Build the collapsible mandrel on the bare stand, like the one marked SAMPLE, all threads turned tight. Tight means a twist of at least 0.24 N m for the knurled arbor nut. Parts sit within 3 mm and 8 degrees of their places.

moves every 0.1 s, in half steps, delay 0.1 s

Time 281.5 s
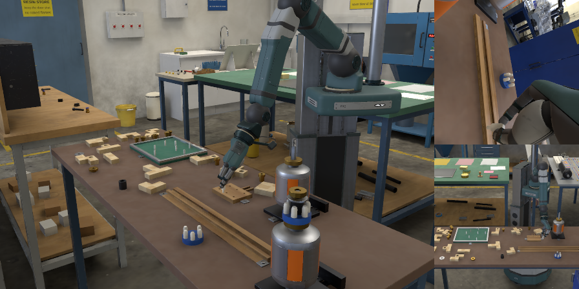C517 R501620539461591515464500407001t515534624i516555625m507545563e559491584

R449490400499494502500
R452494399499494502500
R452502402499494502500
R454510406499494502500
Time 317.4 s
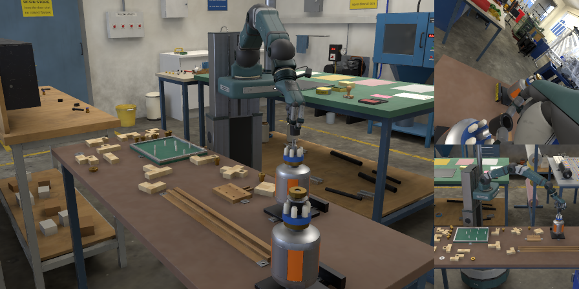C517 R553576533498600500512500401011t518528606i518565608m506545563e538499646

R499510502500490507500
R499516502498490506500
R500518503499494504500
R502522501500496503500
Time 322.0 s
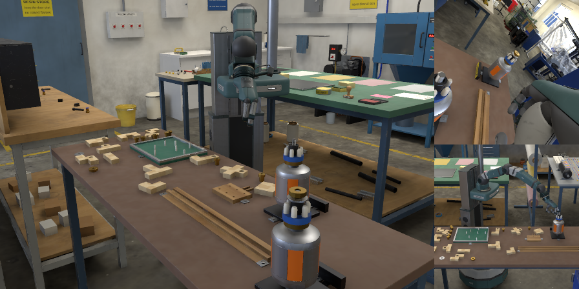C517 R521574536493600500504500400021t516522606i517573607m506544575e524499650

R497500500
hold
hold
R483504513500502500500t500497500i500502500
R463510530500506500500t499493501i499506500
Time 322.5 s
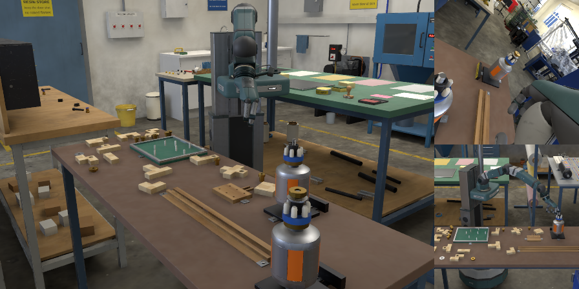C517 R521574536493600500504500400021t516522606i517573607m506544575e524499650

R442516550500510500500
R427518561500512500500i499504501
R418522567500514500500
R414524569500516500500
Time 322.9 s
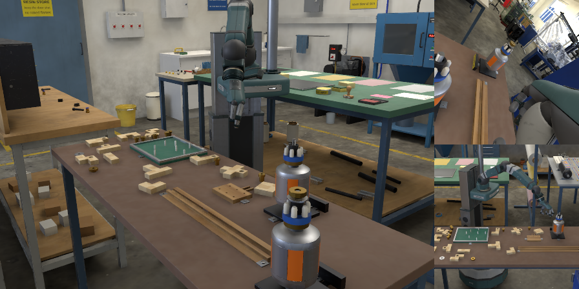C517 R510577545493600500497500400031t516515607i516578608m506544575e520491655

R412524572501518498500
R412522572501518498500
R411522569500518500500
R411524569500518500500
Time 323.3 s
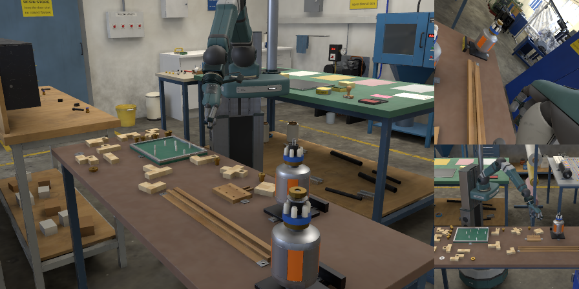C517 R492582560494600501485500401031t515515607i516579608m506544575e513483662

R413524570501520498500
R412524572501520498500
R409524573500520500500
R410524571500520500500
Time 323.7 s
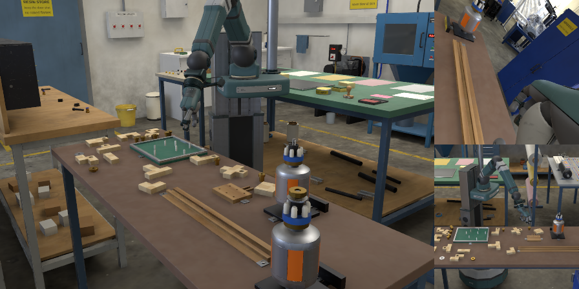C517 R474587575495600501471500404031t515515607i516579608m506544575e506480668

R412524572501522498500
R412524572501522498500
R412522572500522500500
R410524574500522500500
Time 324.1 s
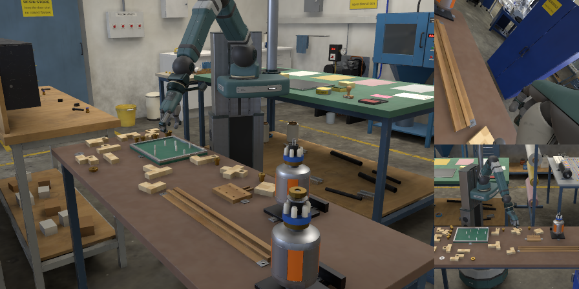C517 R456592590496600502456500410031t515515607i516579608m506544575e499479672

R410524574500522500500
R410524574500522500500
R412524572500522500500
R412524572500522500500
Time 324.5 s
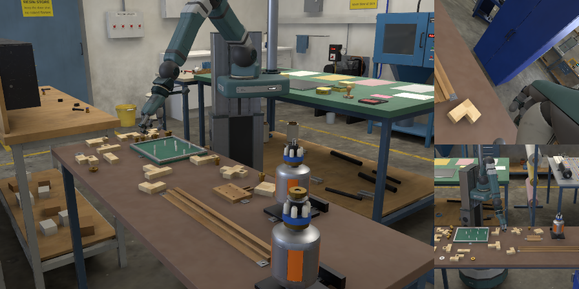C517 R438597605497600502442500419031t515515607i516579608m506544575e490480677

R410524574500524500500
R410524574500524500500
R412522575500522500500
R412524575500522500500
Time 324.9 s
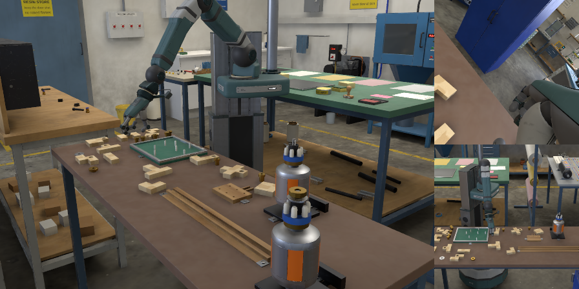C517 R420602620498600502429500430031t515515607i516579608m506544575e481483681

R413524573500522500500
R413526573500522500500
R413526573499522502500
R413526573499520502500
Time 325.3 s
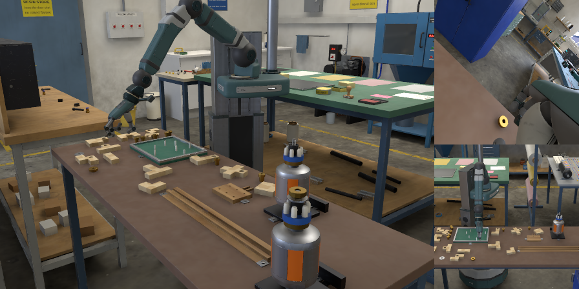C517 R402608636500600502418501443031t515515607i516579608m506544575e471488687

R415528574500520500500
R415528574500520500500
R415528574499520502500
R415530574499518502500
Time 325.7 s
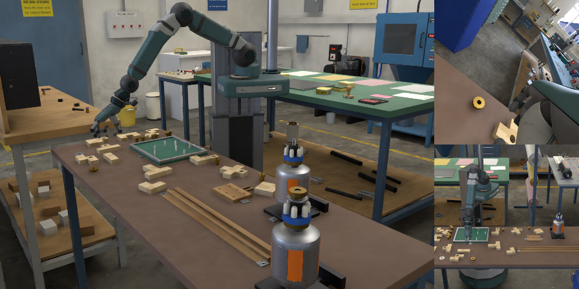C517 R384614651500600501410501455031t515515607i516579608m506544575e462496693

R414530572499518502500
R416532573500516500500
R416534573500516500500
R417536571499516502500
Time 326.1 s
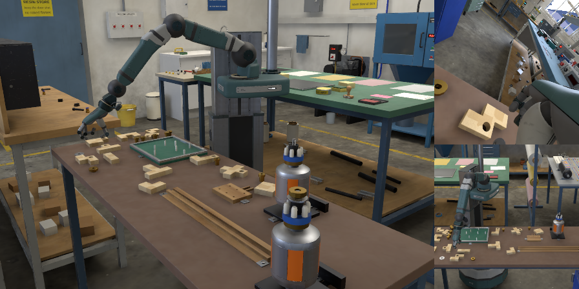C517 R366620666500600500405501468031t515515607i516579608m506544575e453508699

R418538570499514502500
R424542566500512503500
R439542555500510503500
R455540539499508502500
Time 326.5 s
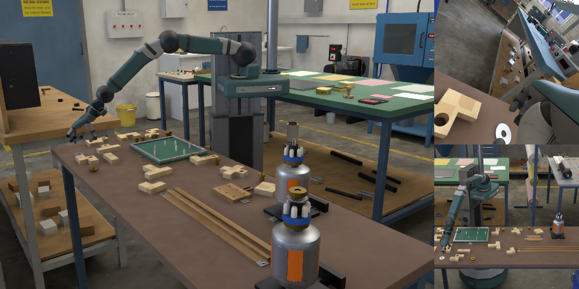C517 R348629680501600500402501478031t515515607i516579608m506544575e446525706

R474534523
R490528510
R498520503
R499512502
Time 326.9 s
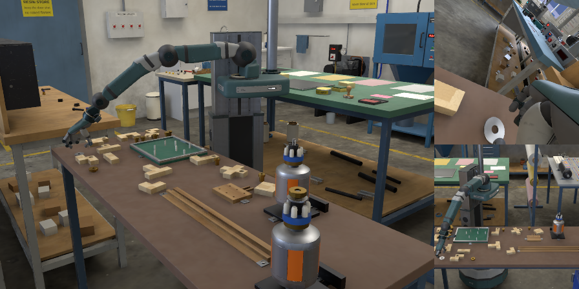C517 R342636686500600500402500482031t515515607i516579608m506544575e444538709

R500506500500500500500
hold
hold
R500500500
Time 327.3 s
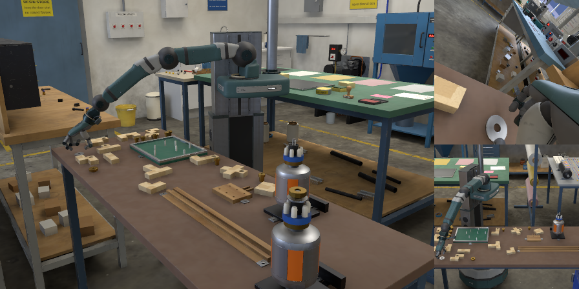C517 R342638686500600500402500482031t515515607i516579608m506544575e444540709

R500502500
R502512501
R502522501
R502524501
R500520500
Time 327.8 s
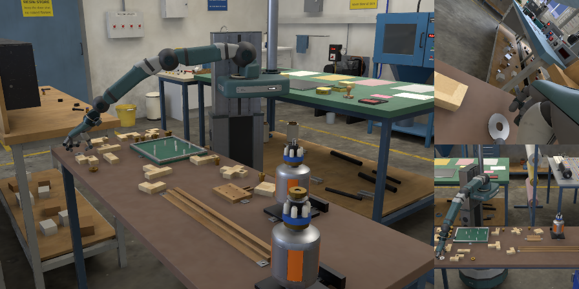C517 R342640686500600500402500482031t515515607i516579608m506544575e444543709

R500512500
R501510498
hold
hold
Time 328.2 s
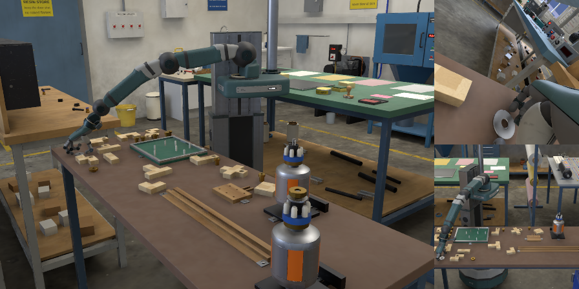C517 R342643686500600500402500482031t515515607i516578608m506544575e445546709

hold
Rt501506499i500495499
hold
hold
Rt501504500i501495500
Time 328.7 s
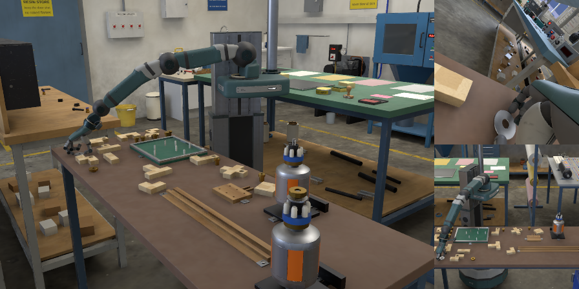C517 R342643686500600500402500482024t516519606i516575607m506544575e445546709

hold
Ri500498500
Rt500499500m500500499
Rt500501499i500497499m500500497
hold
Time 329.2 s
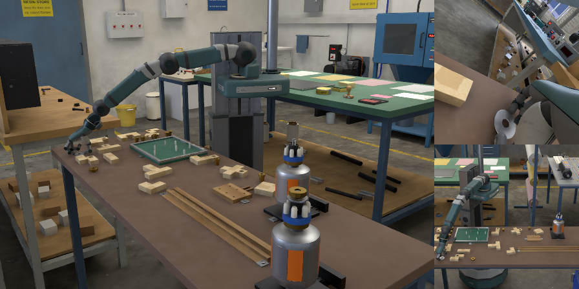C517 R342643686500600500402500482022t516520607i517572607m506544574e445546709

Rt500504499i500496499m500500497
Rm500500497
Rm500500497
Rm500500497
R500498500
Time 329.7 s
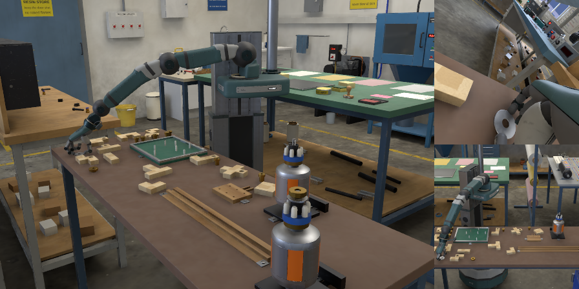C517 R342644686500600500402500482022t516521607i517572607m506544570e445546709

R500494500m500500497
R500482500
R504468498t500502499i500498500m500501498
R520456485500496500500
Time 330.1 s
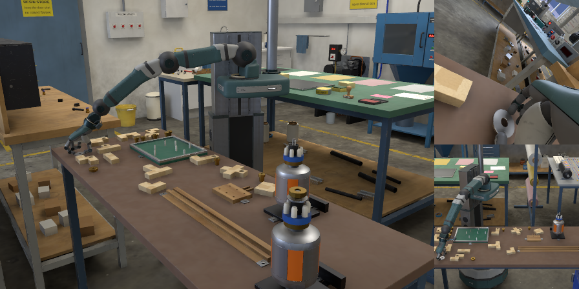C517 R342642686500600500402500482021t516521606i517571607m506544566e444544709

R546448467500492500500i500497500m500500501
R570446450500490500500t500502500
R586448438500488500500i500497499
R596452431500486497500t501504501i500496501m500499508
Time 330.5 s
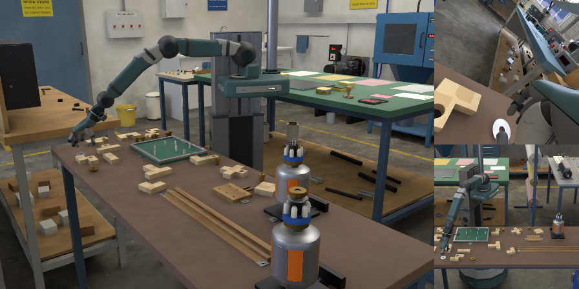C517 R351632680499600500403499477018t516523606i517568607m506544566e446525706

R601456427500486497500t501504501i500496501
R602460426498484499500t501504500i500496501
R579470441500486500500t501503500i501495500
R538486471t501503500i501495500
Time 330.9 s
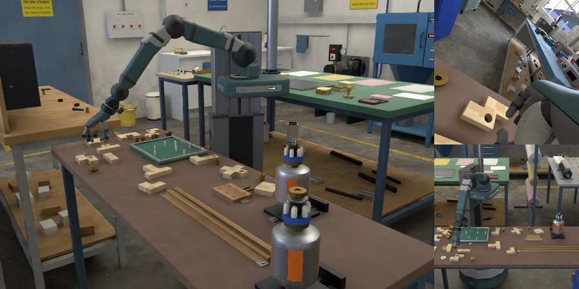C517 R372622665499600499406499467011t517527607i518564608m506543574e454505699

R508498489t500499500i501495500
R501502496500500497500t499497500i500495500
Ri500495500
Rt500498500i501495500
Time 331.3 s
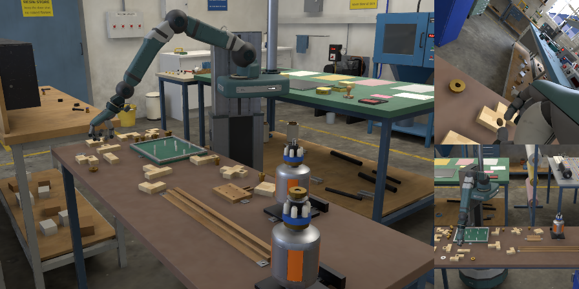C517 R376621661500600499407500464007t517528606i519558608m506543574e457502697

Ri501495500
Rt500502500i500499499
Rt500505499i500498498m500500498
Rt500505500i500498500m500501500
